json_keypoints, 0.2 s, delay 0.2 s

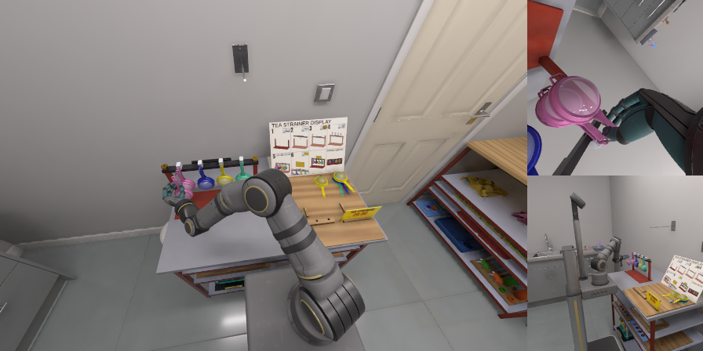R 505 425 1020, 100 -1 0, 1 100 0, 11, tips 12 26 104, 18 49 105, 3 51 105. Base. Head -8 47. Camera 19 149 1554, 67 -10 -73, -14 -99 0
{"arm": {"points": [384.6, 426.2, 1019.4, 504.5, 410.0, 1019.9, 504.7, 440.8, 1020.0], "thumb": [12.0, 26.4, 104.3], "index": [18.4, 49.0, 105.1], "middle": [3.3, 50.7, 105.0]}, "base": [0.0, 0.0, 0.000], "head": [-0.139, 0.821]}

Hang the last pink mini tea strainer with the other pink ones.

{"arm": {"points": [401.2, 426.6, 1015.5, 521.0, 414.7, 1017.3, 521.3, 434.7, 1018.0], "thumb": [15.0, 36.4, 101.3], "index": [17.7, 41.8, 102.5], "middle": [3.4, 47.9, 104.0]}, "base": [0.0, -0.2, 0.000]}
